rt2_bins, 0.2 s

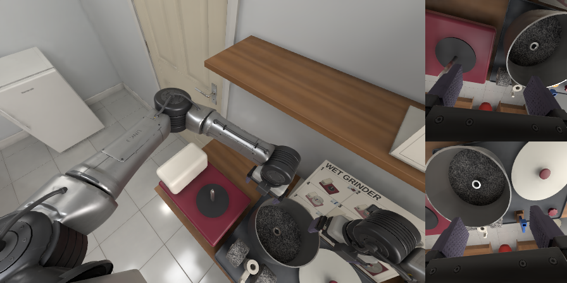R 458 -186 1145, 0 0 -100, 0 -100 0, 94. L 458 40 1145, 0 0 -100, 0 -100 0, 94. Base. Head 42 56. Camera 212 47 1686, 42 37 -83, 67 -74 0

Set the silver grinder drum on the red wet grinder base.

0 128 128 128 128 128 128 0 128 128 128 128 128 128 0 127 119 128 128 128
